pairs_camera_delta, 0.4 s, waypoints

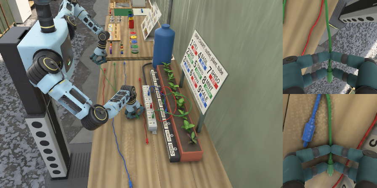R -36 133 1306, 18 67 72, 86 -46 22, 0, tips 19 -6 110, 19 8 111, -19 14 109, -19 -12 108. L -327 -218 1544, -31 84 45, -78 5 -63, 0, tips 19 6 109, 19 -7 108, -19 -12 108, -19 12 108. Base. Camera 926, 3 -77 -63

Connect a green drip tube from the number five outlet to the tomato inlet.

R: position x=+1 y=-21 z=-17 rotation rx=-0.1 ry=+0.0 rz=+0.1 thumb thumb_x=+0 thumb_y=+5 thumb_z=-4 index index_x=+0 index_y=-8 index_z=-7 middle middle_x=+0 middle_y=-8 middle_z=-4 ring ring_x=+0 ring_y=+7 ring_z=-3 | L: position x=+1 y=+0 z=+0 thumb thumb_x=+0 thumb_y=-5 thumb_z=-4 index index_x=+0 index_y=+8 index_z=-5 middle middle_x=+0 middle_y=+7 middle_z=-5 ring ring_x=+0 ring_y=-7 ring_z=-4 | base forward=+0 left=+0 turn_left=+0.0
